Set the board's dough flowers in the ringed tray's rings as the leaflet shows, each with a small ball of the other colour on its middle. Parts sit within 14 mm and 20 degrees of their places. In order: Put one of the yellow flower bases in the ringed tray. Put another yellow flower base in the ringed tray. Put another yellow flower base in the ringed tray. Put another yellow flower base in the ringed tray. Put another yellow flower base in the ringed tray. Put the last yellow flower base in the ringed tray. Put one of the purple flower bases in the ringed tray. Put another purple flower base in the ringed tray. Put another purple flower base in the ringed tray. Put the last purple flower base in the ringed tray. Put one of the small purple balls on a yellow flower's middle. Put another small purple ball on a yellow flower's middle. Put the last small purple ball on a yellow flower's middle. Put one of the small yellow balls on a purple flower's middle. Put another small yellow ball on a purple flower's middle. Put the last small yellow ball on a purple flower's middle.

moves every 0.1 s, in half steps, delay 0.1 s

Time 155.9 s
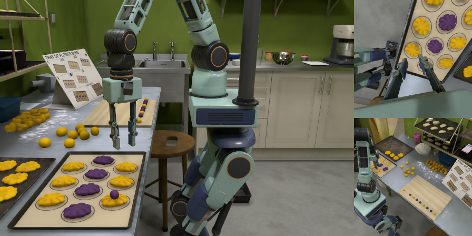C517 R464585469500600499419499441037e497451518

R498500612
R498500612
R497500611
R497500611
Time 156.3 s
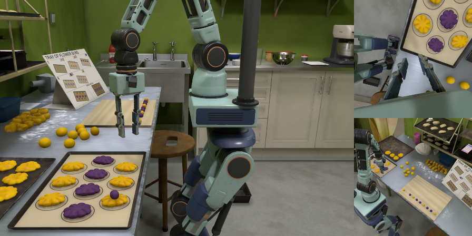C517 R464585493500600499419499441037e503446529

R498500609
R497500611
R497500611
R497500611
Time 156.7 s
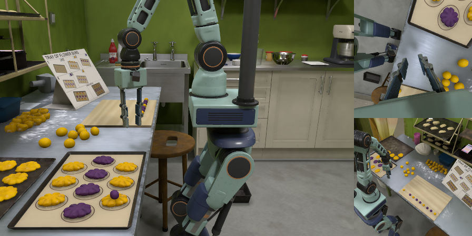C517 R463585517500600499419499441037e509443538

R498500609
R498500612
R497500613
R497500611
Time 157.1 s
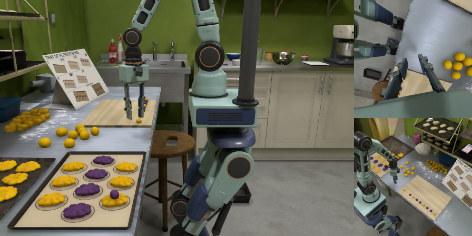C517 R462585541500600498419499441037e512442543

R497500611
R497502611
R498504609e483508539
R495510609e478510545
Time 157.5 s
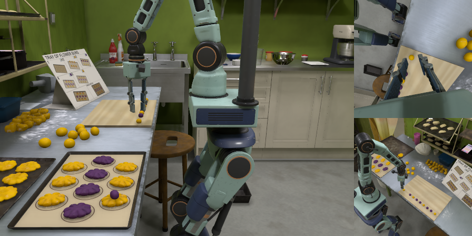C517 R462585565500600498419499441037e511443550

R498516601e474514544
R496522572e472514537
R498524544
R499516518
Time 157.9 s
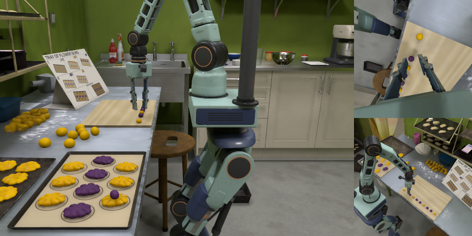C517 R461589584500600498419499441037e505446560

R499504504
R500500500503500500500
R499500499
hold
